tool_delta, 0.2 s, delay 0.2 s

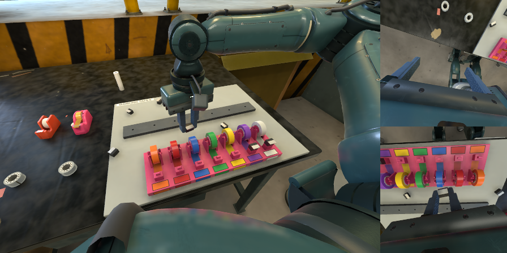R -5 276 285, 0 100 1, -88 1 -47, 24. L -409 105 35, 0 100 0, 93 0 37, 110. Base. Head -22 45. Camera 417, 0 70 71, 100 0 0

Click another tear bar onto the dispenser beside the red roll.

R557558538499500519476 L500500500500500500500 B500500500
